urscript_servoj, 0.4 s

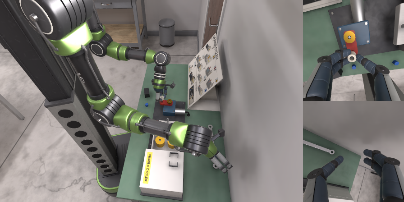R joints 38 -2 105 28 -97 32, 482 -455 195, 54 -32 -78, 12 -88 45, 48, tips 0 -33 145, 12 32 147, -12 32 147. L joints -30 -7 97 38 -91 84, 347 -5 103, 6 -1 -100, -57 -82 -3, 9, tips 0 13 145, 12 -14 146, -12 -13 146. Torso joints 824. Base. Camera 224 -687 901, 6 64 -76, 98 -18 -8
servoj([0.6622, -0.0402, 1.8260, 0.4846, -1.6918, 0.5651]) # right
rq_move(157) # right
set_thumb([0.000, -0.033, 0.145]) # right
set_index([0.012, 0.032, 0.147]) # right
set_middle([-0.012, 0.032, 0.147]) # right
servoj([-0.5153, -0.1186, 1.6942, 0.6702, -1.5892, 1.4640]) # left
rq_move(236) # left
set_thumb([0.000, 0.013, 0.145]) # left
set_index([0.012, -0.014, 0.146]) # left
set_middle([-0.012, -0.013, 0.146]) # left
set_torso([0.824])
set_base([0.000, 0.000, 0.0000])

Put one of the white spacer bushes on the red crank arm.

servoj([0.6613, -0.0390, 1.8242, 0.4841, -1.6913, 0.5657]) # right
set_index([0.012, 0.033, 0.147]) # right
servoj([-0.5147, -0.1121, 1.6543, 0.6706, -1.5626, 1.4419]) # left
rq_move(255) # left
set_thumb([0.000, 0.003, 0.141]) # left
set_index([0.012, -0.001, 0.141]) # left
set_middle([-0.012, -0.007, 0.144]) # left
